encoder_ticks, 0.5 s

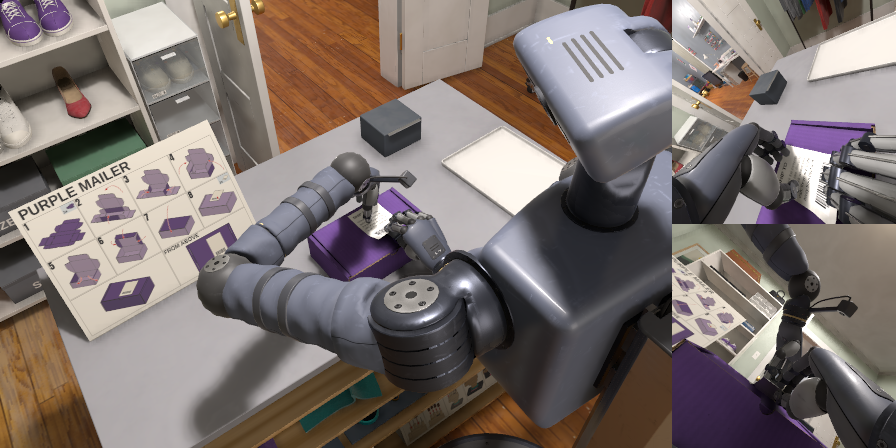R joints 45 21 -110 104 -63 -96 102, 467 3 92, 90 7 -42, 41 12 90, 0, tips 15 41 123, 21 53 125, 4 52 125, -13 50 121, -27 50 109. L joints 68 30 -84 100 49 -57 36, 541 10 99, 0 0 -100, -77 64 0, 36, tips 15 -21 124, 21 -72 126, 4 -72 125, -12 -73 121, -27 -75 110. Torso joints 777. Base. Camera -218 448 988, 62 -29 -73, -50 -86 -8
2564,2286,794,3235,1332,953,3208,0,15,41,123,21,53,125,4,52,125,-13,50,121,-27,50,109,2823,2387,1094,3191,2611,1395,2463,36,15,-21,124,21,-72,126,4,-72,125,-12,-73,121,-27,-75,110,777,0,0,2048

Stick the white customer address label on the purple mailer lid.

2565,2286,795,3234,1334,955,3209,0,16,48,121,21,48,123,4,50,123,-13,50,121,-27,51,109,2791,2385,1085,3177,2578,1420,2467,36,15,-21,124,21,-72,126,4,-72,126,-12,-74,121,-27,-75,110,776,0,0,2048
